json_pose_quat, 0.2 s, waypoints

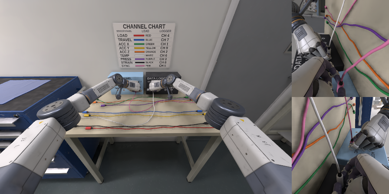R 828 -59 42, 75 4 -66, -5 100 0, 2, tips 23 35 106, 18 59 107, 6 45 63, -10 43 55, -21 42 49. L 810 78 42, 71 -2 -71, 4 100 1, 3, tips 18 -34 107, 19 -58 108, 6 -45 63, -10 -43 56, -22 -41 51. Base. Head 0 34. Camera 131 0 433, 84 0 -55, 0 -100 0
{"right": {"position": [0.828, -0.059, 0.042], "rotation": [0.410, -0.024, 0.912, 0.013], "gripper": 0.002, "thumb": [0.023, 0.035, 0.106], "index": [0.018, 0.059, 0.107], "middle": [0.006, 0.045, 0.063], "ring": [-0.010, 0.043, 0.055], "little": [-0.021, 0.042, 0.049]}, "left": {"position": [0.810, 0.078, 0.042], "rotation": [0.382, 0.019, 0.924, -0.004], "gripper": 0.003, "thumb": [0.018, -0.034, 0.107], "index": [0.019, -0.058, 0.108], "middle": [0.006, -0.045, 0.063], "ring": [-0.010, -0.043, 0.056], "little": [-0.022, -0.041, 0.051]}, "base": [0.000, 0.000, 0.000], "head": [0.000, 0.588]}

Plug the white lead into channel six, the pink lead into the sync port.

{"right": {"position": [0.843, -0.065, 0.038], "rotation": [0.394, -0.013, 0.919, 0.006], "gripper": 0.000, "thumb": [0.020, 0.053, 0.095], "index": [0.022, 0.042, 0.097], "ring": [-0.010, 0.044, 0.056], "little": [-0.021, 0.042, 0.051]}, "left": {"position": [0.811, 0.078, 0.044], "rotation": [0.383, 0.017, 0.924, -0.005], "gripper": 0.000, "thumb": [0.019, -0.053, 0.094], "index": [0.022, -0.040, 0.096], "little": [-0.021, -0.041, 0.052]}, "head": [0.003, 0.590]}
